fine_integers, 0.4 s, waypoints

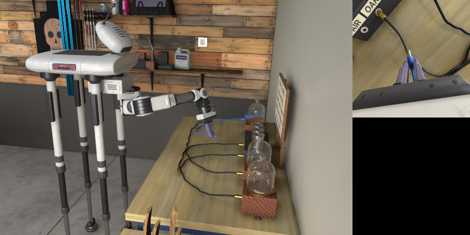R 727 -67 72, 32 -19 -93, -54 -84 -1, 14. Base. Camera 882 -1732 728, -19 93 -32, 98 21 1
72686,-6690,7224,28742,-8410,5608,1379,0,0,0

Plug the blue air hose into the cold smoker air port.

81859,-3848,5997,30819,-889,6156,8,7,-24,-2
